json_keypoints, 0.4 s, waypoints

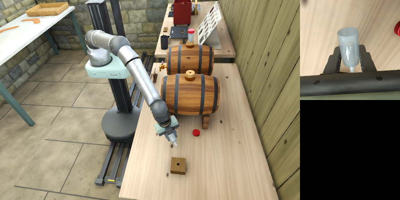R 526 537 58, -1 25 -97, -47 85 23, 32. Base. Camera 1079 591 868, -70 -18 -69, -16 98 -10
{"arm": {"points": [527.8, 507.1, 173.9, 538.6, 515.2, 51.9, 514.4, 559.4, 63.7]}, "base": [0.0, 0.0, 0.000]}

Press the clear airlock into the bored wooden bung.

{"arm": {"points": [536.4, 491.9, 257.8, 507.8, 518.0, 142.3, 502.9, 555.7, 159.6]}}
